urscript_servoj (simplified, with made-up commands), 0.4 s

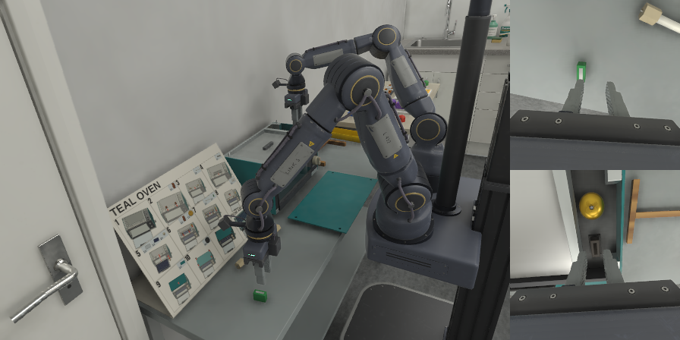R joints -1 34 23 77 -32 81 29, 519 -144 197, 0 0 -100, 0 -100 0, 24. L joints 27 17 -20 108 -11 42 -28, 320 478 36, 1 -1 -100, 18 -98 1, 32. Torso joints 442. Base. Camera -62 1040 667, 50 -74 -45, -85 -52 -9
right: servoj([-0.0243, 0.5897, 0.3986, 1.3396, -0.5516, 1.4208, 0.5068])
right: rq_move(199)
left: servoj([0.4643, 0.2995, -0.3503, 1.8833, -0.1913, 0.7347, -0.4838])
left: rq_move(180)
set_torso([0.442])
set_base([0.000, 0.000, 0.0000])

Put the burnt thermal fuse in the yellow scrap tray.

right: servoj([-0.0195, 0.5945, 0.3953, 1.3499, -0.5548, 1.4021, 0.5038])
left: servoj([0.4961, 0.3561, -0.3749, 1.8202, -0.1534, 0.7345, -0.4213])
set_base([0.000, 0.000, 0.0003])
